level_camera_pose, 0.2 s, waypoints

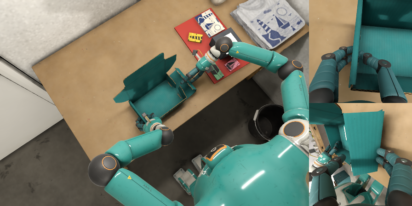R 163 1030 382, -59 68 -44, 54 73 41, 74, tips 0 -45 146, 12 46 146, -12 46 147. L -49 1077 202, -39 80 46, 77 0 64, 4, tips 0 2 143, 12 -19 146, -12 -19 146. Base. Camera 1112, 0 97 25, 100 0 0
R541757345441568456554573541074t500500500i500500500m500500500 L488769301461580546577500564004t500500500i500500500m500500500 B500500500

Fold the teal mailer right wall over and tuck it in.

R534750341440567455553575541067i500493500m500492500 L488772300461580545577501564000t500489494i500513496m500515496
